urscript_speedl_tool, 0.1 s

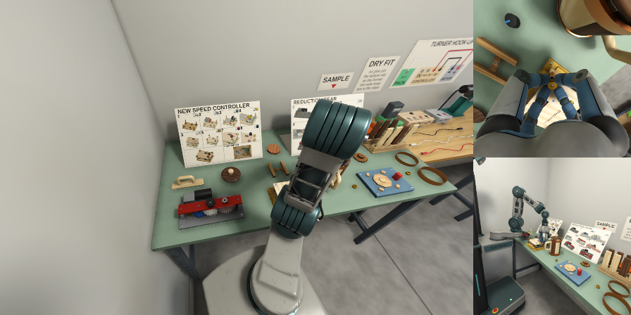R 306 620 477, 0 100 0, 5 0 -100, 18, tips 0 -18 157, 19 0 158, 0 19 157, -18 0 157. Base. Camera 699, 0 71 70, 100 0 0

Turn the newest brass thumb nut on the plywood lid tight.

speedl(in_tool([0.000, 0.000, 0.000, 0.00, 0.00, 0.00]), a=5)
rq_move(217)
set_thumb([0.000, -0.011, 0.001])
set_index([0.010, 0.000, 0.003])
set_middle([0.000, 0.000, 0.000])
set_ring([0.000, 0.000, 0.000])
set_base([0.000, 0.000, 0.00])
